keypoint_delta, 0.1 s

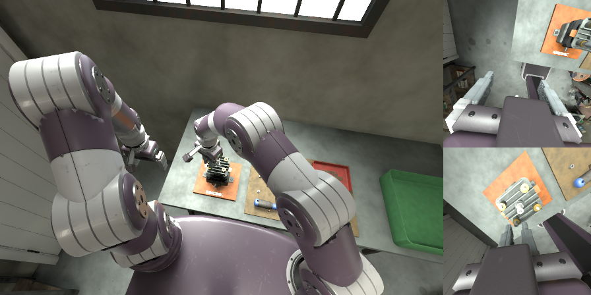R -46 722 403, 0 100 0, 78 0 -63, 20. L -249 639 348, 0 100 -1, 98 0 -20, 94. Base. Camera 1722, 0 84 55, 100 0 0

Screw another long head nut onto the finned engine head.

R527479493493499486508499515 L500500500 B500500500
